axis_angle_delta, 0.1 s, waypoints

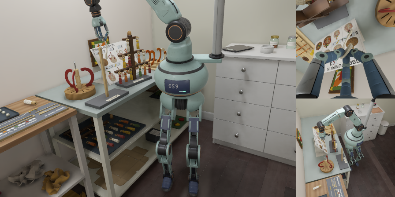R -129 -530 1082, -16 6 -99, 17 -98 -9, 1, tips 0 -11 147, 6 4 146, -5 5 147. Base. Camera 1241 202 1283, -87 -28 -40, -28 96 -7

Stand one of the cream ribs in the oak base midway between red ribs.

position: 4.0 -3.0 -1.0; rotation: 0.03 -0.30 -0.95 2.2; gripper: 1.2; thumb: 0.0 1.7 -1.0; index: -1.9 -1.3 -1.5; middle: 2.1 -1.4 -1.7
base: 0.0 0.0 0.0
